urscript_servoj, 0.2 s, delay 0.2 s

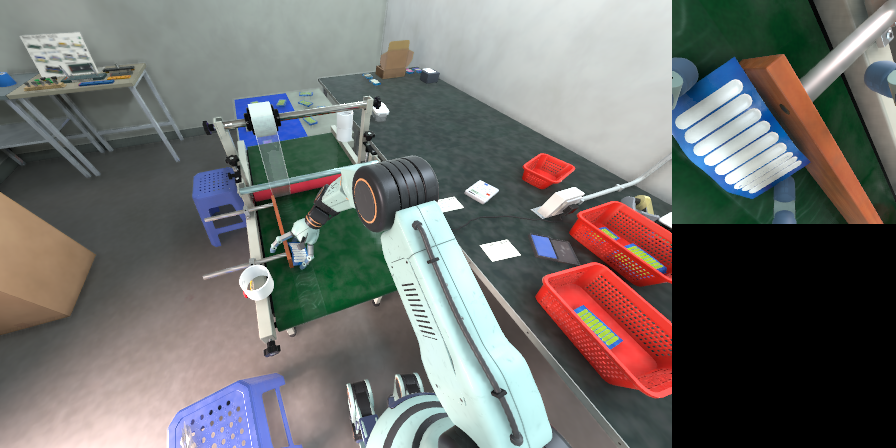R joints -15 49 81 48 51 -62, 504 303 61, -14 59 -80, 76 58 30, 116, tips 0 -68 147, 56 32 147, -57 34 147. Torso joints 241. Base. Head -7 50. Camera 51 200 734, 64 -8 -77, -13 -99 0
servoj([-0.2634, 0.8576, 1.4152, 0.8300, 0.8819, -1.0793])
rq_move(46)
set_thumb([0.000, -0.068, 0.147])
set_index([0.056, 0.032, 0.147])
set_middle([-0.057, 0.034, 0.147])
set_torso([0.241])
set_base([0.000, 0.000, 0.0000])
set_head([-0.1305, 0.8735])

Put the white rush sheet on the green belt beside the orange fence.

servoj([-0.2645, 0.8676, 1.3964, 0.8245, 0.8875, -1.0695])
rq_move(48)
set_middle([-0.057, 0.033, 0.147])
